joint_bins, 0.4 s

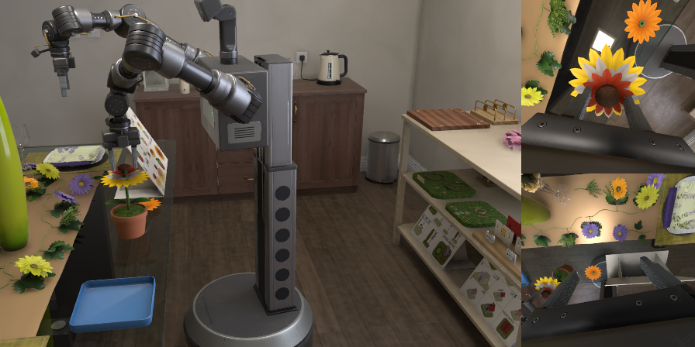R joints 130 -4 -142 49 -84 64 126, 621 -160 434, 0 0 -100, 0 -100 0, 110. L joints 128 22 -127 122 -55 19 100, 450 187 244, 0 0 -100, -99 -11 0, 58. Torso joints 711. Base. Camera 460 1817 833, -26 -89 -37, -96 28 -1

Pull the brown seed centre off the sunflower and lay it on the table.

128 128 129 128 128 127 128 255 128 128 128 129 128 127 128 62 128 128 128 128
